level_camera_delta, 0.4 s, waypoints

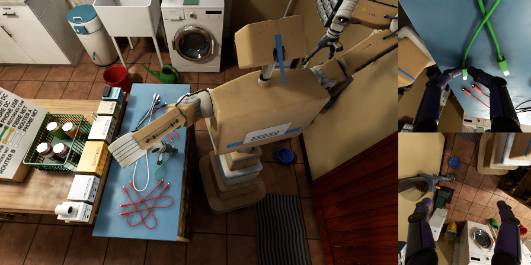R 594 784 849, 0 100 0, -97 0 -24, 126, tips 0 -74 146, 0 74 147. L -189 1056 461, 20 94 27, -97 16 18, 8, tips 0 13 145, 0 -12 145. Base. Camera 1077, -3 88 48, 100 3 0

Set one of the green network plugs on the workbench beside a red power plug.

R500500499 L500501500500500500515t500508501i500492501 B500500499
